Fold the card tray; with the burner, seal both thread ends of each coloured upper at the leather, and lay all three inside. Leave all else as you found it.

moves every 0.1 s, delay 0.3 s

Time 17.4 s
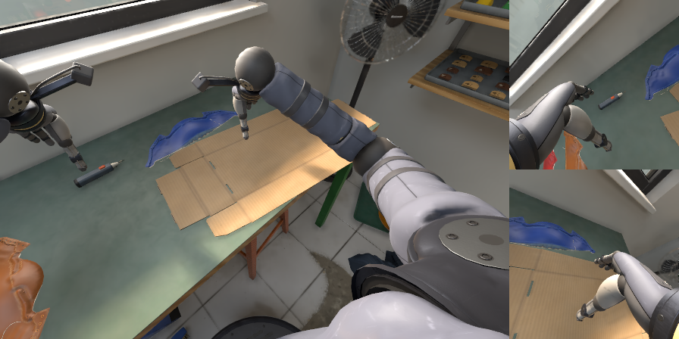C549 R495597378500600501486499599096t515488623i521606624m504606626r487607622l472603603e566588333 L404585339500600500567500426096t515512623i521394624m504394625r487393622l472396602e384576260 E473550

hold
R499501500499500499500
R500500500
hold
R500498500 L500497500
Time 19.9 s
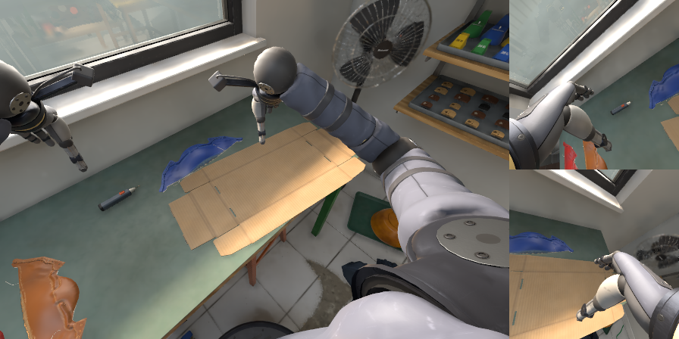C549 R505595372500600500497500600096t515488623i521606624m504606626r487607622l472603603e574587332 L404585339500600500567500426096t515512623i521394624m504394625r487393622l472396602e384576260 E473550

B500500502
B500500507
B500500515
B500500524
L498500499 B500500533
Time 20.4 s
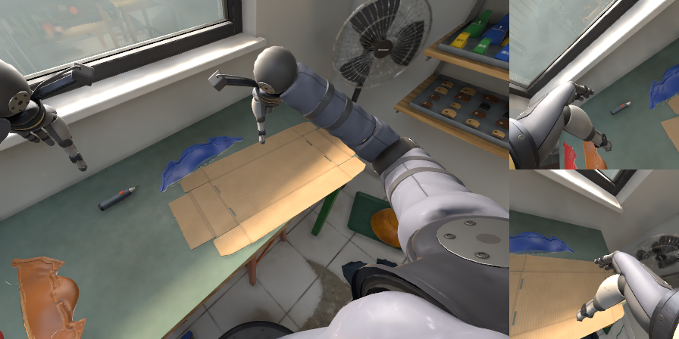C549 R505595372500600500497500600096t515488623i521606624m504606626r487607622l472603603e574586332 L404585339500600500567500426096t515512623i521394624m504394625r487393622l472396602e384576260 E473550

R498499499 B500500540
B500500547
L500500499 B500500553
B500500559
L499499499 B500500565
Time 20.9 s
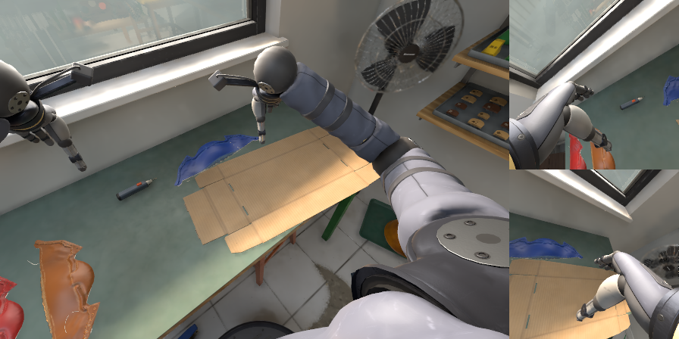C549 R505595372500600500497500600096t515488623i521606624m504606626r487607622l472603603e574586332 L404585339500600500567500426096t515512623i521394624m504394625r487393622l472396602e384576260 E473550

L499499499 B500500570
B500500574
R499500500 B500500578
L500500499500499500500 B500500581
R499499499 B500500583
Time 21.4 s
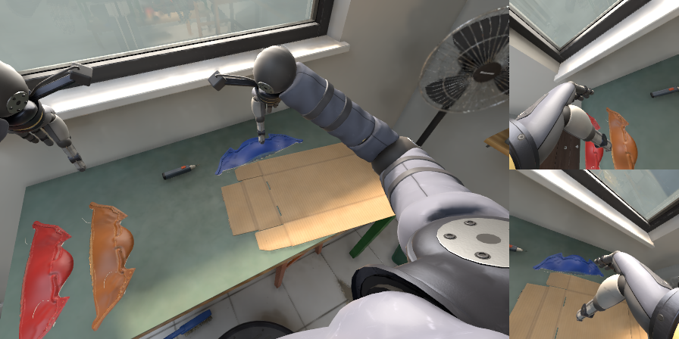C549 R504595372500600500497500600096t515488623i521606624m504606626r487607622l472603603e573586332 L404585339500600500567500426096t515512623i521394624m504394625r487393622l472396602e384576260 E473550

B500500585
B500500586
B500500585
B500500584
B500500582
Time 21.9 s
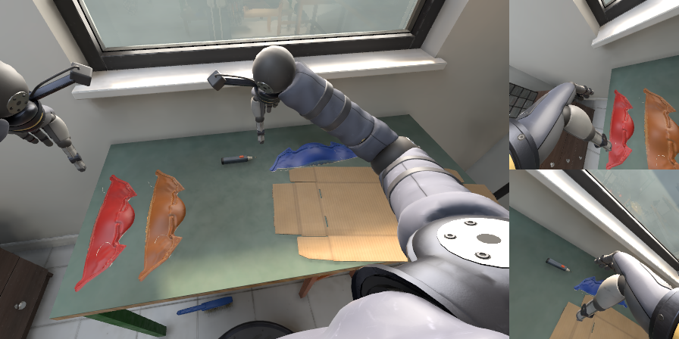C549 R504595372500600500497500600096t515488623i521606624m504606626r487607622l472603603e573586332 L404585339500600500568500427096t515512623i521394624m504394625r487393622l472396602e384576260 E473550

B500500579
B500500576
R501500500 B500500572
B500500567
B500500561
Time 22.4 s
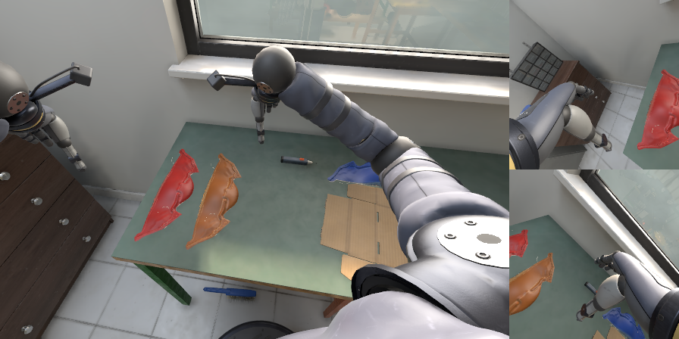C549 R504595372500600500497500600096t515488623i521606624m504606626r487607622l472603603e573586332 L404585339500600500568500427096t515512623i521394624m504394625r487393622l472396602e384576260 E473550

B500500555
B500500549
R501500500 L501499500 B500500542
B500500534
L501500501500501500500 B500500526
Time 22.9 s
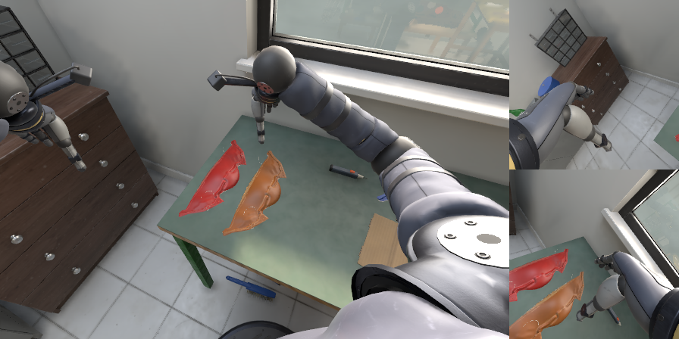C549 R504595372500600500497500600096t515488623i521606624m504606626r487607622l472603603e573586332 L404585339500600500568500427096t515512623i521394624m504394625r487393622l472396602e385576260 E473550

R502500500 L502500501 B500500518
L502500501 B500500510
B498500503
B490500500
R501499499 B477500499
